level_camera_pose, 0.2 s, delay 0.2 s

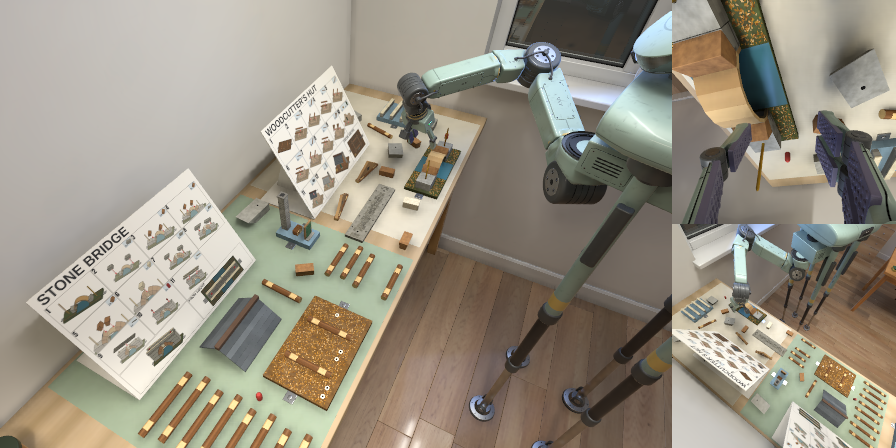R 283 790 1135, 30 90 33, -75 0 66, 64. Base. Camera 887, 0 72 69, 100 0 0
R571698534530590533425500566064 B500500500

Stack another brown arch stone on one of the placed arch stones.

R569700556526595519440500580064
